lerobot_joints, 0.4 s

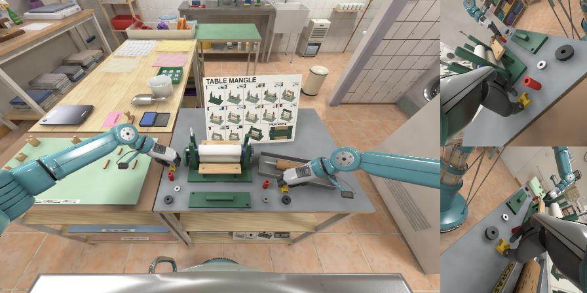R joints 74 64 -107 102 110 -31 -76, 393 -248 35, 17 0 -99, 1 100 0, 10, tips 15 29 124, 15 64 125, 6 44 74. L joints 54 44 -68 80 96 -54 -75, 487 197 34, 17 0 -99, 2 100 0, 10, tips 15 -29 125, 15 -64 125, 6 -44 74. Torso joints 402. Base. Head 0 50. Camera 116 0 594, 64 0 -77, 0 -100 0
{"right_j1.pos": 74.0, "right_j2.pos": 63.5, "right_j3.pos": -106.8, "right_j4.pos": 102.3, "right_j5.pos": 110.5, "right_j6.pos": -31.2, "right_j7.pos": -76.2, "right_grip.pos": 10, "right_thumb_x.pos": 15.2, "right_thumb_y.pos": 29.1, "right_thumb_z.pos": 124.3, "right_index_x.pos": 15.4, "right_index_y.pos": 64.0, "right_index_z.pos": 125.3, "right_middle_x.pos": 6.1, "right_middle_y.pos": 44.0, "right_middle_z.pos": 74.5, "left_j1.pos": 53.9, "left_j2.pos": 43.7, "left_j3.pos": -68.5, "left_j4.pos": 79.9, "left_j5.pos": 96.3, "left_j6.pos": -53.8, "left_j7.pos": -74.8, "left_grip.pos": 11, "left_thumb_x.pos": 14.8, "left_thumb_y.pos": -28.8, "left_thumb_z.pos": 124.6, "left_index_x.pos": 15.2, "left_index_y.pos": -63.9, "left_index_z.pos": 125.4, "left_middle_x.pos": 6.3, "left_middle_y.pos": -43.8, "left_middle_z.pos": 74.1, "t1.pos": 401.9, "forward.pos": 0.0, "left.pos": 0.0, "turn_left.pos": 0.0, "pan.pos": -0.1, "tilt.pos": 50.1}

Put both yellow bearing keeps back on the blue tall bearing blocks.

{"right_j1.pos": 73.1, "right_j2.pos": 63.0, "right_j3.pos": -106.7, "right_j4.pos": 101.5, "right_j5.pos": 110.6, "right_j6.pos": -30.6, "right_j7.pos": -76.9, "right_grip.pos": 11, "right_thumb_x.pos": 15.3, "right_thumb_y.pos": 28.7, "right_thumb_z.pos": 124.9, "right_index_x.pos": 15.1, "right_index_y.pos": 64.6, "right_index_z.pos": 125.4, "right_middle_x.pos": 6.1, "right_middle_y.pos": 43.9, "right_middle_z.pos": 73.7, "left_j1.pos": 53.5, "left_j2.pos": 43.3, "left_j3.pos": -68.5, "left_j4.pos": 79.1, "left_j5.pos": 96.3, "left_j6.pos": -53.4, "left_j7.pos": -75.5, "left_grip.pos": 10, "left_thumb_x.pos": 14.7, "left_thumb_y.pos": -28.9, "left_thumb_z.pos": 124.6, "left_index_x.pos": 15.0, "left_index_y.pos": -64.5, "left_index_z.pos": 125.4, "left_middle_x.pos": 6.3, "left_middle_y.pos": -43.7, "left_middle_z.pos": 74.1, "t1.pos": 402.0, "forward.pos": 0.0, "left.pos": 0.0, "turn_left.pos": 0.0, "pan.pos": -0.1, "tilt.pos": 50.1}
